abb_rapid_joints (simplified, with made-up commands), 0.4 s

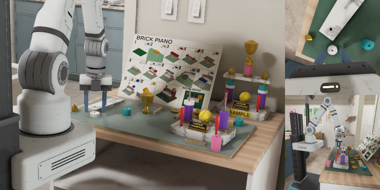R joints -18 27 133 1 19 156, 418 119 36, 0 1 -100, 67 -75 0, 49. Torso joints 485. Base. Camera -814 -917 568, 79 54 -28, 57 -82 5
MoveAbsJ [-18.2,27.0,133.2,0.8,19.4,155.7], v10, fine, tool0;
g_MoveTo 49.0;
Set_torso [485.5];
Set_base [0.0,0.0,0.0];

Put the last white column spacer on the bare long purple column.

MoveAbsJ [-18.3,28.9,133.3,0.8,17.5,155.7], v40, fine, tool0;
Set_base [0.1,0.0,0.0];
